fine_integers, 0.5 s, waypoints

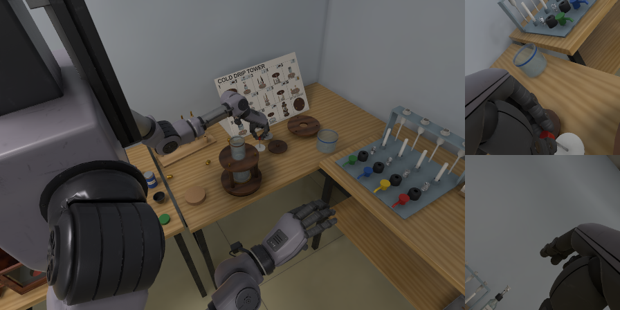R 399 -185 339, 87 -8 -49, 50 20 84, 96, tips 15 -12 123, 26 105 124, 5 106 125, -16 106 122, -40 102 103. L 592 367 140, 0 0 -100, -94 35 0, 6, tips 15 -36 124, 21 -57 126, 5 -57 125, -12 -42 57, -28 -39 52. Base. Camera 116 -435 925, 28 67 -69, 88 -47 -10
39934,-18504,33909,14126,16560,7329,9600,1501,-1205,12306,2592,10544,12443,500,10635,12532,-1610,10620,12174,-3973,10203,10318,59167,36689,13972,-17836,25817,17,611,1526,-3607,12414,2132,-5720,12557,500,-5716,12497,-1168,-4197,5660,-2755,-3933,5214,0,0,0

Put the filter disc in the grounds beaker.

39946,-18478,33909,14151,16551,7330,9600,1499,-1201,12307,2592,10539,12445,500,10631,12533,-1610,10615,12175,-3972,10200,10320,55858,34613,24892,-16279,26925,-8,0,1626,-4707,12114,2132,-5120,12357,500,-5216,12207,-1155,-4202,5645,-2740,-3968,5179,-19,3,0
